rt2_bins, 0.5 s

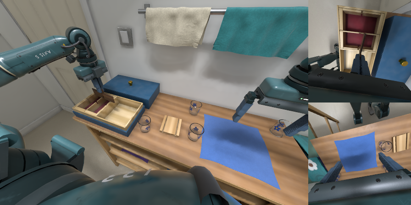R 376 -179 202, 0 0 -100, 0 100 0, 110. L 384 418 155, 0 -1 -100, 99 -12 0, 3. Base. Head 22 42. Camera 107 31 434, 69 28 -67, 38 -93 0

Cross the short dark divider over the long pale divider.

0 128 128 128 128 128 128 0 127 170 115 127 128 149 255 128 128 128 128 128
